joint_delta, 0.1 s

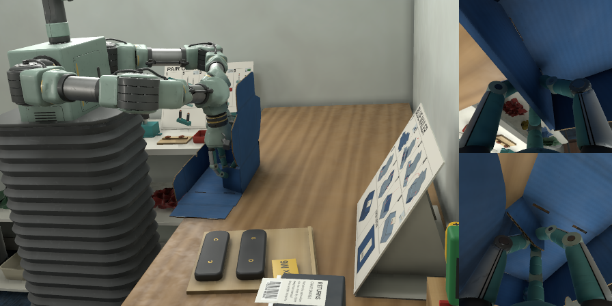R joints 89 20 -102 95 -121 87 54, 513 -47 54, 7 6 -100, -100 7 -6, 0, tips 0 -5 145, 10 2 144, -5 3 146. L joints 83 35 -97 111 -134 106 -47, 447 169 45, 0 10 -99, 0 -99 -10, 5, tips 0 14 143, 6 -6 142, -7 -6 142. Torso joints 343. Base. Camera 920 -1463 583, -26 92 -30, 97 24 -9

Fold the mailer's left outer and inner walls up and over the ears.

R492499501493506495491536t500526481i469486475m532480468 L499498500498498498501497t500500500i501500500m500500500 B500500500
